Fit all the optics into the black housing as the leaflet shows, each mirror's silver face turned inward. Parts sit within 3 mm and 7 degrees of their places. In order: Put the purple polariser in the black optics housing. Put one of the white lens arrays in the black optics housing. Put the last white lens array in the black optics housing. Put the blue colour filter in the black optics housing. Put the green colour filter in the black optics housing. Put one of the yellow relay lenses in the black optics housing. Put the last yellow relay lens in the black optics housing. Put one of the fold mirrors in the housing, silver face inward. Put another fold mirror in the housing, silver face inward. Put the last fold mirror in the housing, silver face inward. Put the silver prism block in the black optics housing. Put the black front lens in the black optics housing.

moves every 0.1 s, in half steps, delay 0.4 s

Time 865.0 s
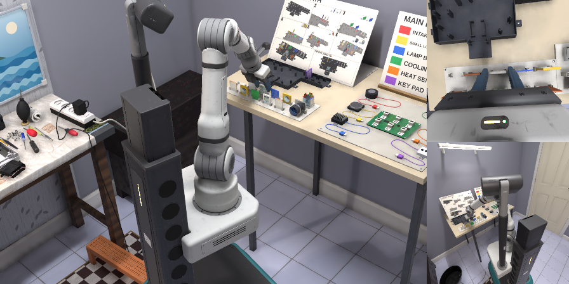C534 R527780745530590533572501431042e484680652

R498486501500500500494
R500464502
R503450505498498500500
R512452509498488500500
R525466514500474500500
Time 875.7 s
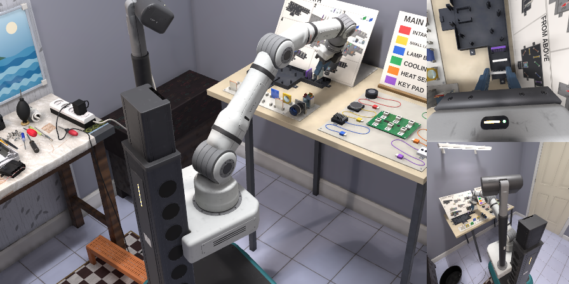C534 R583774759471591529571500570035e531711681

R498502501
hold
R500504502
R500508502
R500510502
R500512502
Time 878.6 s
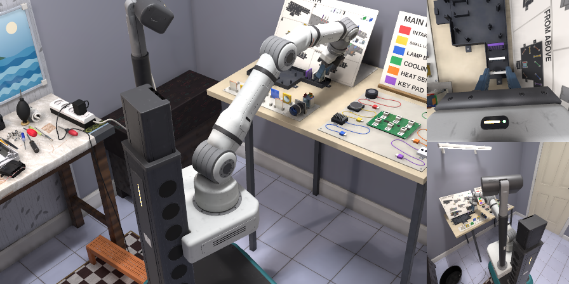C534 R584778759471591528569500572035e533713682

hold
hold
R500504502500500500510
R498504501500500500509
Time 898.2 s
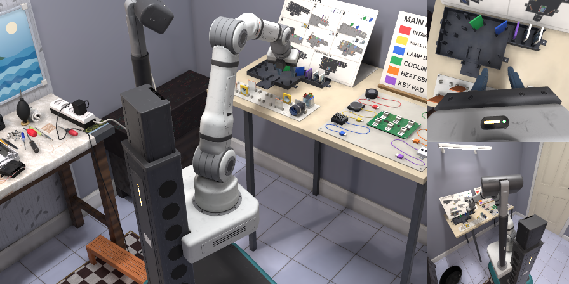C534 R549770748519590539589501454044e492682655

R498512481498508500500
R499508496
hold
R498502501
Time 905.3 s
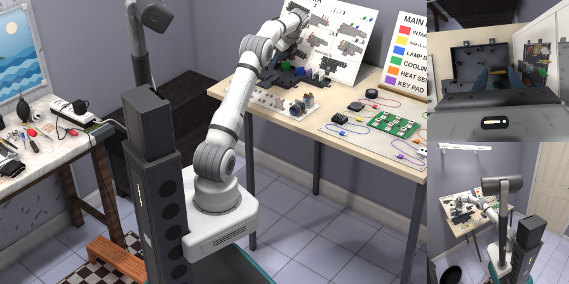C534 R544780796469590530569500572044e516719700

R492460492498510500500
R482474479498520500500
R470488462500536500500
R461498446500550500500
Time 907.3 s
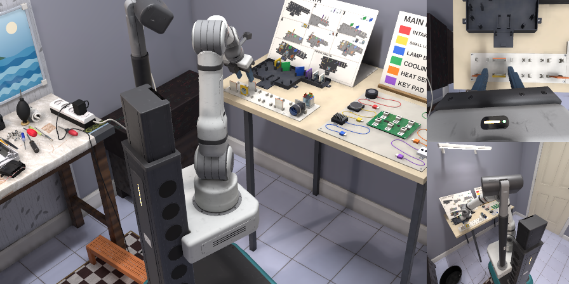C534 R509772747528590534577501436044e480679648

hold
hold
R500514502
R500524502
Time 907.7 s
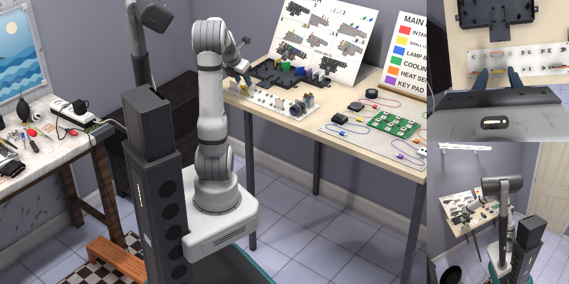C534 R508774745529590532573502431044e479679647

R500528502
R498526501
R498520501
R498514501
R500508502
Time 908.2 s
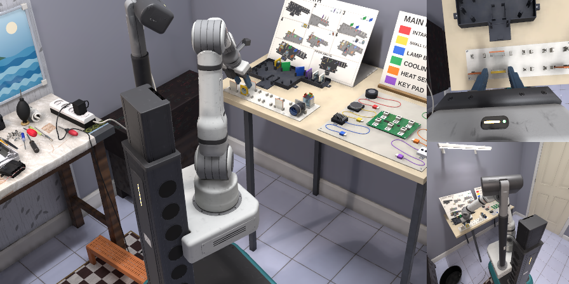C534 R508776745529590532573501431044e479679649

hold
hold
R498502501500502500486
hold
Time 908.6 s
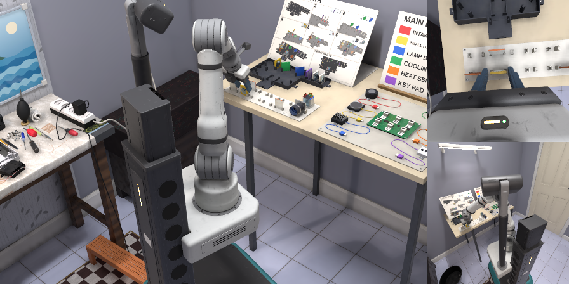C534 R508780745529590532573502431044e480680650

hold
hold
hold
hold
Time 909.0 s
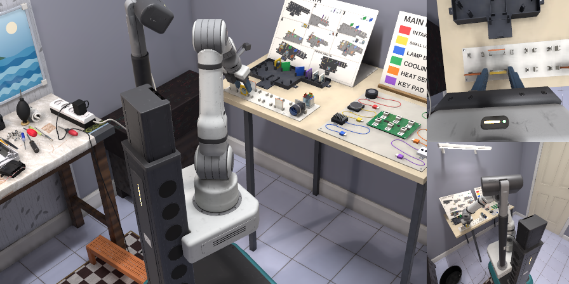C534 R508780746529590532572502431044e480680651

R500502502500500500494
R500496502
R500484502
R500464502
R501450506
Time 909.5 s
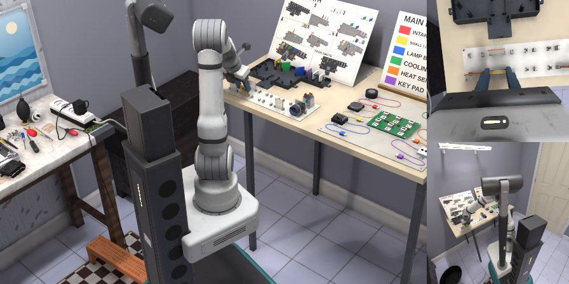C534 R508780746529590532572501431035e480680651

R504454517
R512466536
R523484559498500500500
R531498577
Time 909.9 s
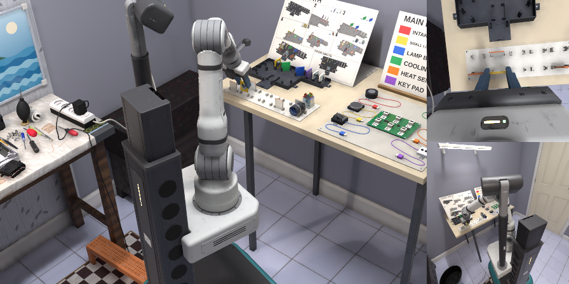C534 R508774746529590532572502431035e479679649

R536504586
R537504589
R537502591
R537506591
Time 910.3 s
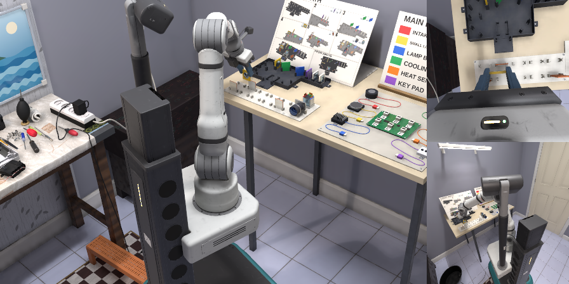C534 R512768755529590531572501431035e480680652

R537510589
R535516588
R533526581
R527534568
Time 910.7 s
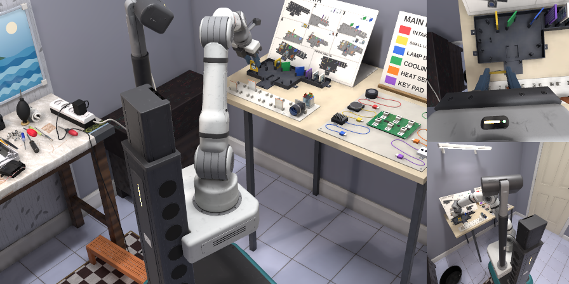C534 R522768776529591531572501431035e486688673

R519530543
R509520523
R502508509
hold
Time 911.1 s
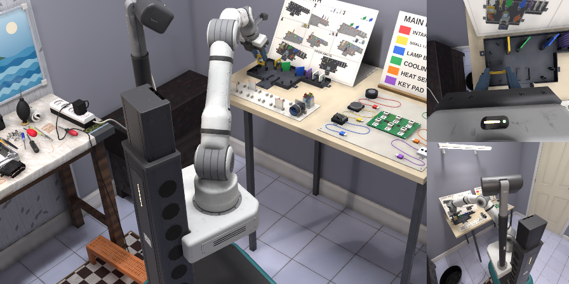C534 R528772791529591531572501431035e490696686

R498502501
hold
hold
R498504501
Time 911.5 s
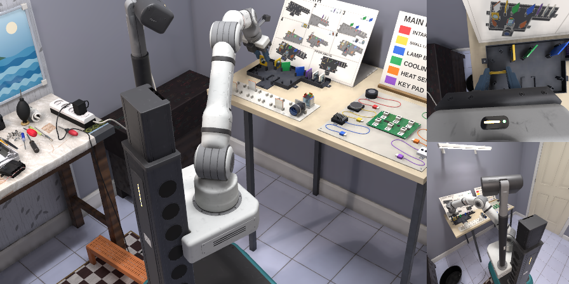C534 R530775795529590532572501431035e492700692

R498506501
R497510503
R498512501
R498514501
R498514501
R500516502
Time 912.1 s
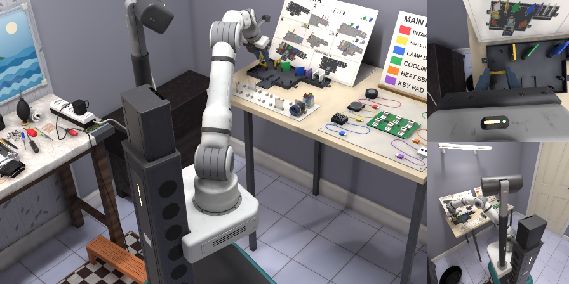C534 R530775795529590532572501431035e492700692

R500514502
R500514502
R498514501
hold
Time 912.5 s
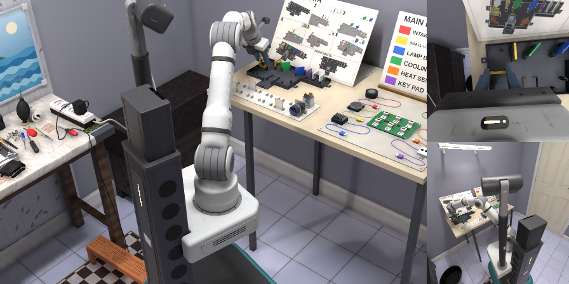C534 R530778796529590532572501431035e492701692

hold
R500504502500500500510
R500504502500500500509
hold
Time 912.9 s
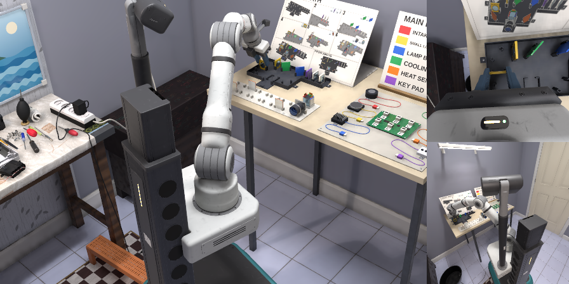C534 R530780796529590532572501431035e492701693

hold
R498500501
R498494501
R500484502
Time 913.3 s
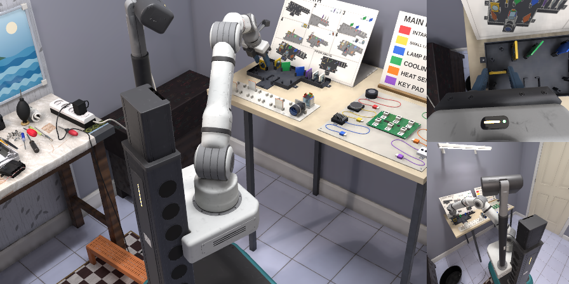C534 R530780795529590532572501431044e492701693

R500466502
R499456498
R491464484
R487480466
R481492442
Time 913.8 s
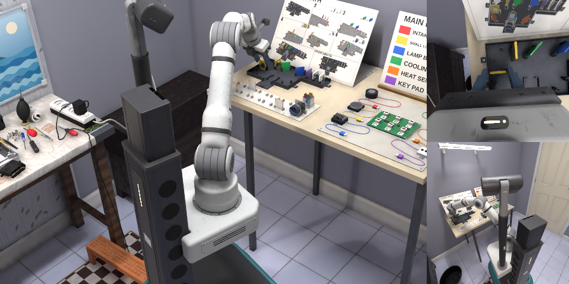C534 R530778796529590532572501431044e492701692

R474498424
R471500413500500498500
R471502411
R471504411
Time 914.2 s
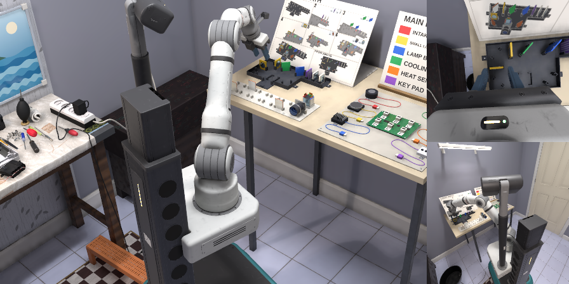C534 R529771792529590532572501431044e490697687

R470508415500500500500
R474514424
R478520435
R485520460
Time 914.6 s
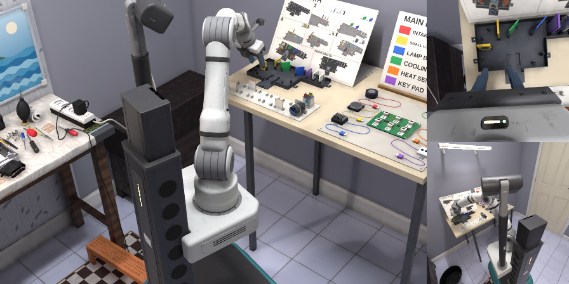C534 R523770774530590533572501431044e486687671

R492516482
R497510495500500500500
hold
hold
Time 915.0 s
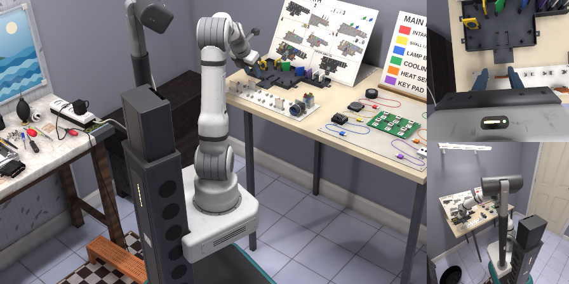C534 R517772757530589533572502431044e482682657

hold
hold
R500504502
R500512502
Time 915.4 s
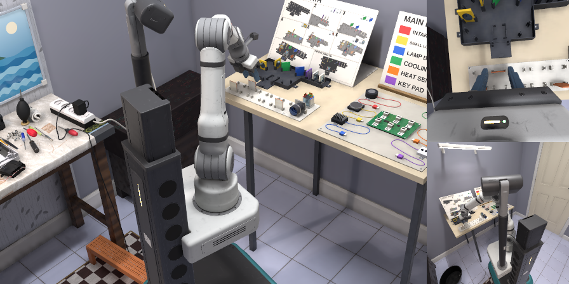C534 R516774754530589534572502431044e482681655

R498522501
R498528501
R498526501
R500520502
R500514502
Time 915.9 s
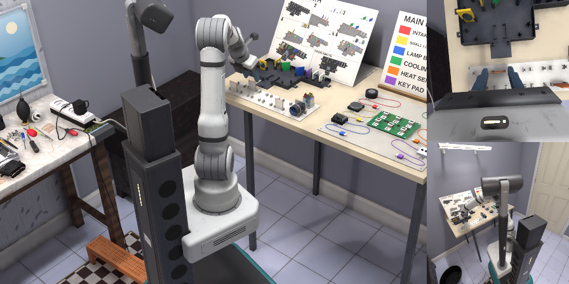C534 R516775754530589534572502431044e482681656

hold
R498504501500500500486
hold
hold
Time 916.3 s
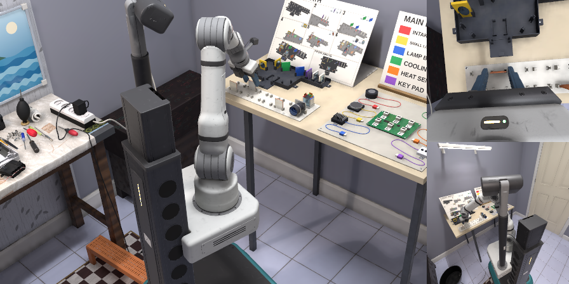C534 R516780754530589534572502431044e482682658

hold
hold
hold
hold
R500504502
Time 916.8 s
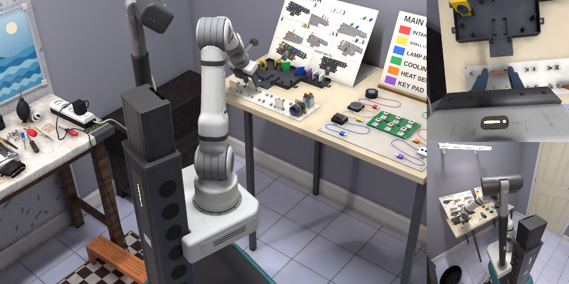C534 R516780754530589534572502431044e482682658

R500502502
R500496502498500500494
R500486502
R500464502
R501444506500498500500
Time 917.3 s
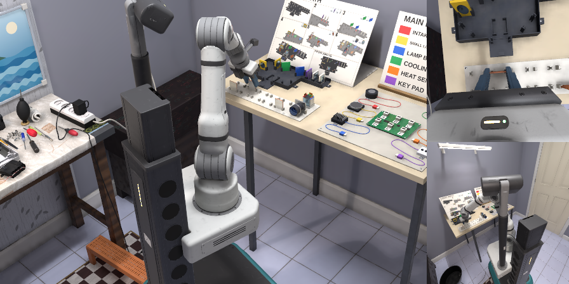C534 R516780754530589534572502431035e482682658

R506438520500492500500
R514446538500484500500
R524468563500472500500
R532488583500464498500
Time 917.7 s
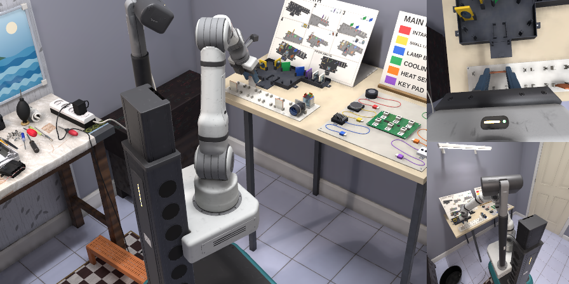C534 R516774754530589533573501431035e482681657

R537500597500458498500
R537502599500456500500
R539504599502456500500
R539508599502456500500
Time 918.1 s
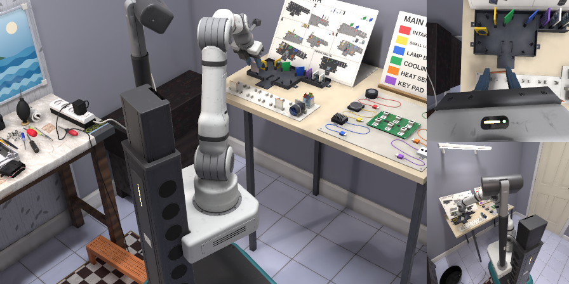C534 R521764764524589537583501444035e484682658

R538520595502458499500
R535534590502460499500
R527544572500468500500
R517548549500478500500
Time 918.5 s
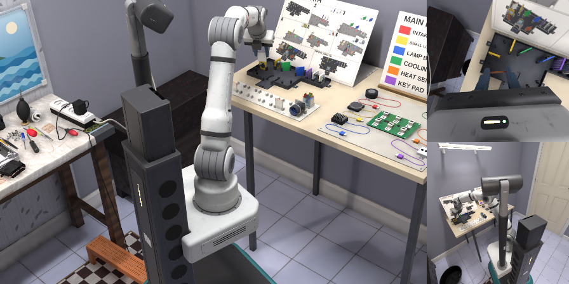C534 R529764785511590543596501473035e492689674

R508536527502488499500
R502522511
R500510502
hold
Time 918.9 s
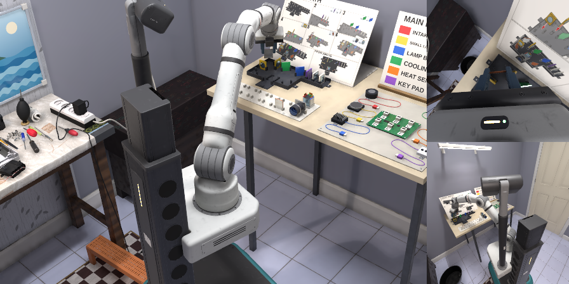C534 R536771802500590545600501499035e501703691

hold
hold
hold
R498504501
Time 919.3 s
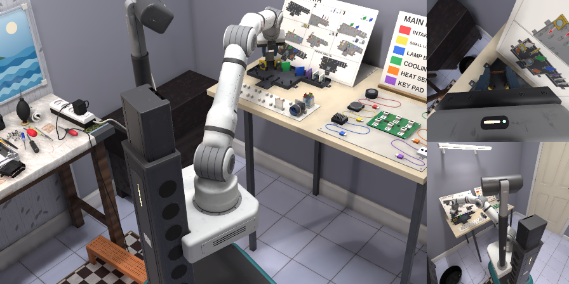C534 R537775804499589546600500502035e503706695

R498506501
R498510501
R498514501
R500514502
R500516502
R500516502
